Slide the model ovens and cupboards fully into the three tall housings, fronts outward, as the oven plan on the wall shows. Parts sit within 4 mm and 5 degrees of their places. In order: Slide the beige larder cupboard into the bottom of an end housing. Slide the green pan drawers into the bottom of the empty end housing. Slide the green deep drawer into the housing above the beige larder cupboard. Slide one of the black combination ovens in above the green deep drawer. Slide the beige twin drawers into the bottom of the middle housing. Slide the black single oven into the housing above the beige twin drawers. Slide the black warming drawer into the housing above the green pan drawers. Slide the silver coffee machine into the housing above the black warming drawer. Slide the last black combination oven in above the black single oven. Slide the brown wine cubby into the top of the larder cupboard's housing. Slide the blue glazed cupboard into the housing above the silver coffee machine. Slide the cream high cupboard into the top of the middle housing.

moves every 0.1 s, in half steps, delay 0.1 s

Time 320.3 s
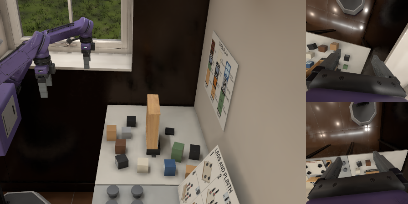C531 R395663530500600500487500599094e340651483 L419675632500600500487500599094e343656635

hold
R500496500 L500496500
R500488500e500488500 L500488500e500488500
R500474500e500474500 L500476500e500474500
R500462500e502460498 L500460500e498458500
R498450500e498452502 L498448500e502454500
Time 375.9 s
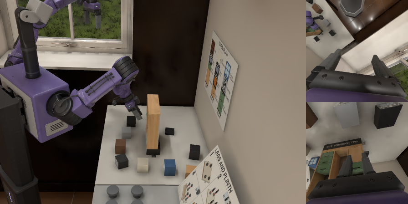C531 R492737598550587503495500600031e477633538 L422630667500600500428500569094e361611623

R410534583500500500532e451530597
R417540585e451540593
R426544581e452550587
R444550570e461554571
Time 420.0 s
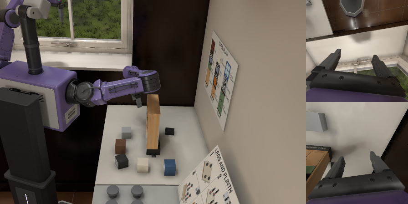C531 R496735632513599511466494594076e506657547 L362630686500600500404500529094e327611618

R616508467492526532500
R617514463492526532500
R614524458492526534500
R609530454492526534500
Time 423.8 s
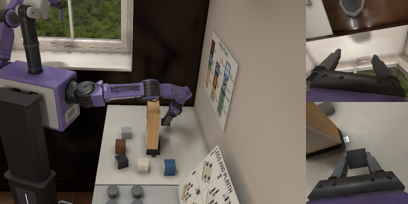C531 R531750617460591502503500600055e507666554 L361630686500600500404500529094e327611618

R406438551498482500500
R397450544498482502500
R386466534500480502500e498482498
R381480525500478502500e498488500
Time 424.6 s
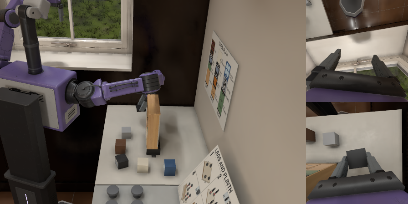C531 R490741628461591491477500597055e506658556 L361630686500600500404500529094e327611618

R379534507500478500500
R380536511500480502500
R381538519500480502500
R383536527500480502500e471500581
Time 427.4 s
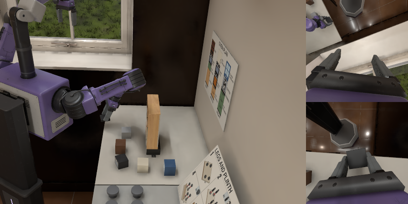C531 R443753607460591490476500597055e486657545 L387630667500600500414500551094e337611609

B437503448
B440503451
B446502455
B455502464
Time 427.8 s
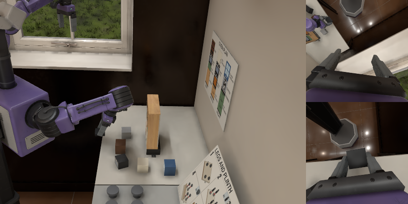C531 R439753574460591497491499600055e473657506 L392630640500600500423500563094e335611591

B468501474
L505502505 B483501485
R502504510 L502504512
hold
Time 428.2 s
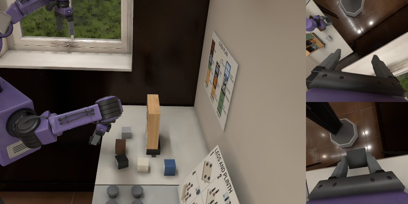C531 R437753561459591499496499600055e467657493 L393629630500600501426500567094e333611585

L501506514
hold
R499496494500500500500
hold
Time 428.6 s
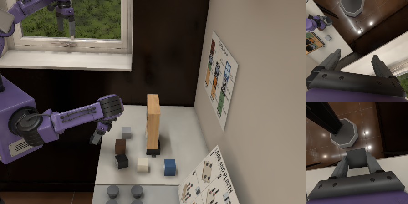C531 R437753563459591498495500600055e467657494 L393630632500600500426500567094e333611585

R500500498
hold
hold
L500500500
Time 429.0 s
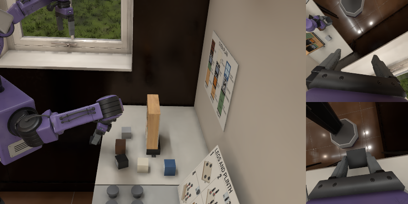C531 R437753563459591498496500600055e467657494 L393630632500600500426500567094e333611585

hold
R502496500
R515482515
R532468537
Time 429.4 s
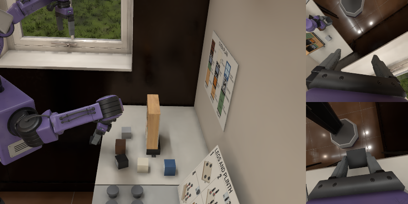C531 R437752563459591498496500600055e467657494 L393630631500600500426500567094e333611585

R552478559
R567502573e486534554
R570536576e481560569
R563558573e475574570
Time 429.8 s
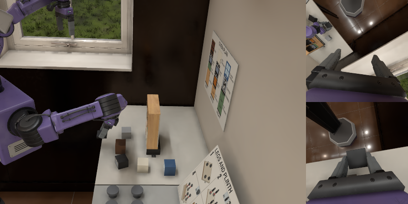C531 R448751575459591497495501600055e464662503 L393630632500600500426500567094e333611585

R546568556
R528564537
R514550518502500498500
R503536506
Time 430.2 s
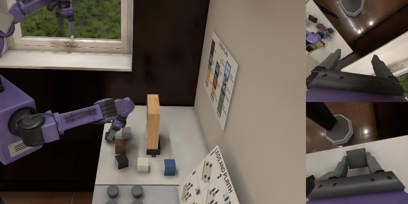C531 R455763583459591498495501600055e460673512 L393630632500600500426500567094e334611585

R502522500
R500514500
hold
hold
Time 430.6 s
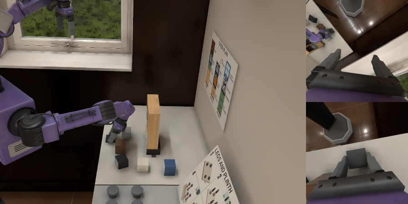C531 R455766583459591498495500600055e459675513 L393630632500600500426500567094e333611585

hold
hold
R500500498500500500519
hold
hold
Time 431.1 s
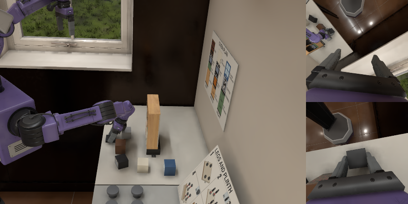C531 R455766583459591498495500600072e459675513 L393630632500600500426500567094e333611585

hold
R500500500502500498500
R498500500502500489500
R496500499502500479500
R494502499501500471500
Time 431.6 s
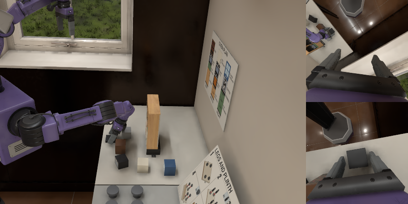C531 R455766583463593499495500600074e459673513 L393630632500600500426500567094e334611585

R492502500501500463500 L498500500
R492502502500500459500e485450515
R492500500502500459500e478444521
R492500500502500459500e467444529
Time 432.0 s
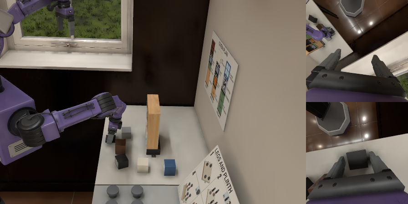C531 R453767583485599499495500600074e457664515 L393630632500600500426500567094e333611585

R494500499502500459500e456444537
R494498499502500459500
R494498499502500459500
R494496499502500457500
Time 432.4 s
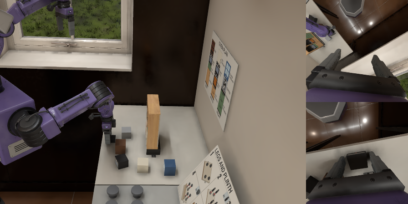C531 R452767583511599501495500600074e448654523 L393630632500600500426500567094e333611585

R494496499502500457500
R492496500500500459500e416474549
R494496499501500461500e419486544
R494496499502500467500
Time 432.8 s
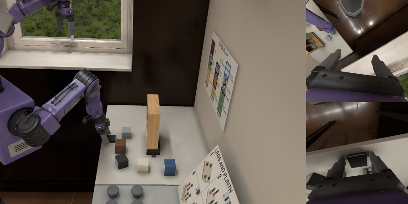C531 R451766583536593502495500600074e433648532 L393630632500600500426500567094e333611585

R496496499501500473500e452500524
hold
R500498500501500494500
hold
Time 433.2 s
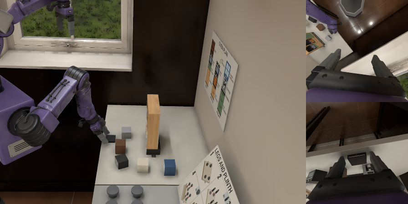C531 R450766583550587502495500600074e427648535 L393630632500600500426500567094e333611585

R500500500
hold
hold
R498500500
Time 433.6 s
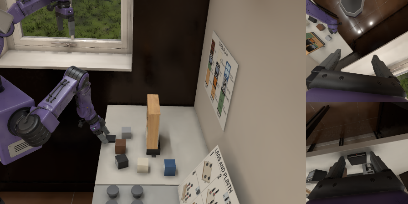C531 R450766583550587503495500600074e426648535 L393630632500600500426500567094e333611585

R496500501500500500460e508504498
R496500499500500500460e510506498
R498500498500500500460
R500500498500500500490
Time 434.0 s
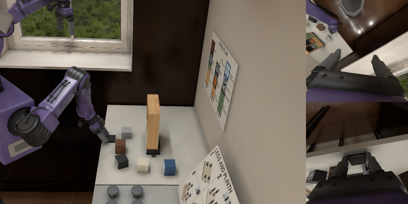C531 R450766583550587503495500600055e428649535 L393630632500600500426500567094e333611585

R500500500500500500490
R500500500500500500490
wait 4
R507468495
R516434487500502500500
R534404475500504500500e521424453
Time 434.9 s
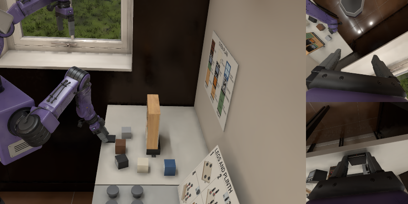C531 R450763583550587503495500600055e428644533 L393630632500600500426500567094e334611585

R550398462498506500500e533424439
R566402453498508500500e539428429
R578410448500510500500e537438428
R587422446500512500500e539450427
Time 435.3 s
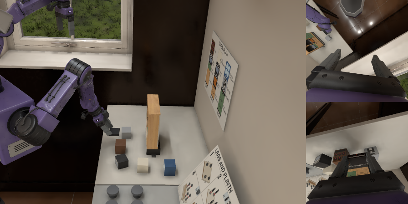C531 R460745576550587501499500600055e434631520 L393630632500600500426500567094e333611585

R596432447500514500500e541464429
R605444451498512498500e544480434
R610456456498510498500e544492443
R600470470e541504458
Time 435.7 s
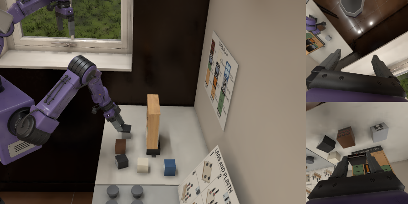C531 R477733567550587497506500600055e442626508 L393630632500600500426500567094e333611585

R584484484500504500500
R552494494
hold
R502498502
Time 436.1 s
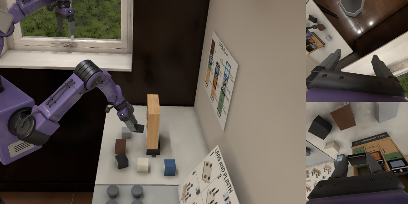C531 R491730563549587495509500600055e447628504 L394630632500600500426500567094e333611585

R498498500
hold
R502500500
R510500500
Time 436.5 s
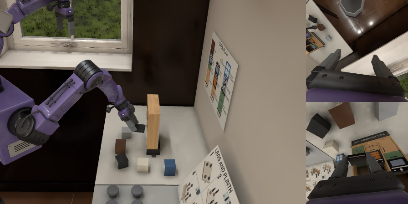C531 R491730563550587496509500600055e447628504 L393630632500600500426500567094e333611585

R518498501500500502500
R521498502500498502500
R517498505500494502500
R515500501500492500500
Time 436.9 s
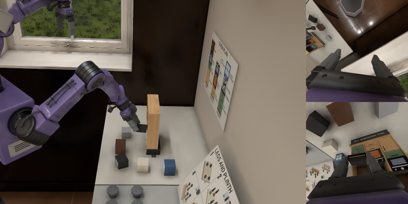C531 R494729564549587496508500600055e449629503 L393630632500600500426500567094e333611585

R518500499500490500500
R525500493500484498500
R531502492500482500500
R533504494500486500500
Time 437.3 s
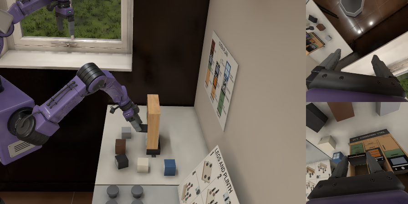C531 R498730563549587500500500600055e451629500 L393630632500600500426500567094e333611585

R530504496e519514484
R518502499
R508500500
hold
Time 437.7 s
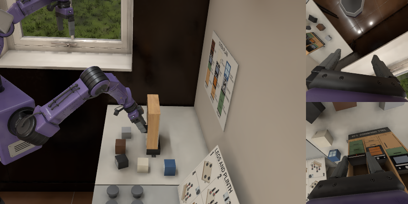C531 R503730563549587502495500600055e453631498 L393630632500600500426500567094e333611585

hold
hold
R500500500500500500516
hold
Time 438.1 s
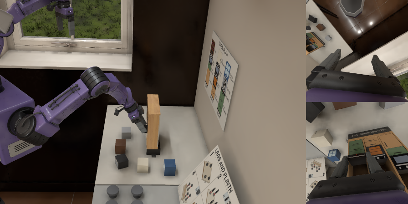C531 R503730563549587502496500600063e453632499 L393630632500600500426500567094e333611585

hold
hold
R496500499
R475506499
R457512498
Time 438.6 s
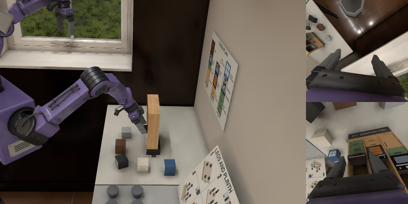C531 R502730563549587502496500600071e453631499 L393630632500600500426500567094e333611585

R459514498500498500500
R477510498
R492506500
hold
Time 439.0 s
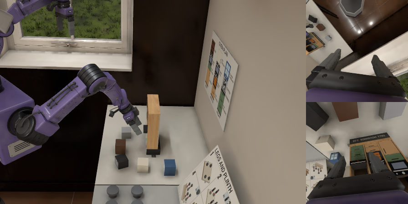C531 R496733563549587502495500600071e451630500 L393630632500600500426500567094e333611585

hold
R500500500500500500460
R500500500500500500460
R500500500500500500460
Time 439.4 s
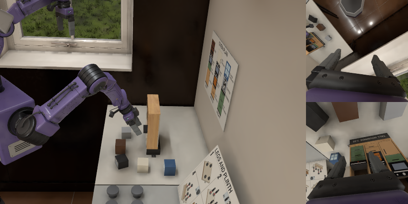C531 R496733562549587502495500600039e451630501 L393630632500600500426500567094e333611585

hold
R502500500
R512500500
R522500500
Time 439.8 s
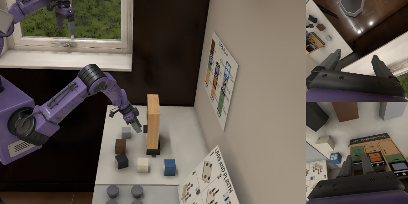C531 R497733563549587502495500600030e451630500 L393630632500600500426500567094e333611585

R531500500
R533500502
R527500501
R521500502
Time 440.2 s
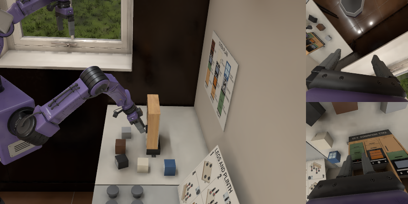C531 R502733563549587502495500600030e453632500 L393630632500600500426500567094e333611585

hold
R504498501
hold
hold
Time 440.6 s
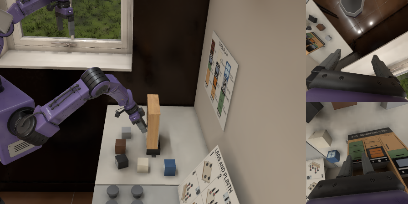C531 R504733563549587502495500600030e454633500 L393630632500600500426500567094e333611585

hold
R474504503e494494503
R445506513e482488514
R416514530500498500500e470488534
R407518548500498498540e463496552
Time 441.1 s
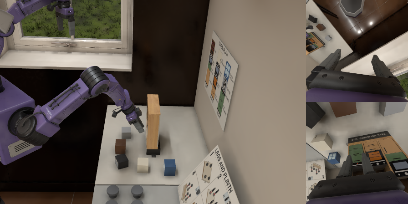C531 R496734565549587503495500600030e451631502 L394630632500600500426500567094e333611585

R406526563500496498540e462508564
R412530570500496498529e460516567
R414532572500496500500e460522567
R416532571500496500500e460528565
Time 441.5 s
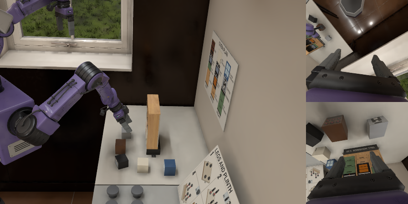C531 R479739577550587503492501600076e444634515 L393630632500600500426500567094e333611585

R418538573502496500500e460536565
R428544569502496500500e463546562
R448550559e471552552
R470548545500498500500e481550540
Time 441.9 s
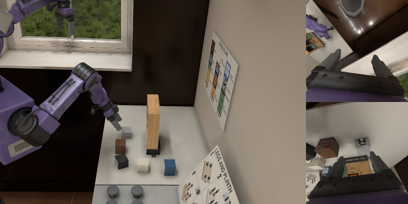C531 R466747590550586505491500600076e437641526 L393630632500600500426500567094e333611585

R486534525
hold
hold
hold
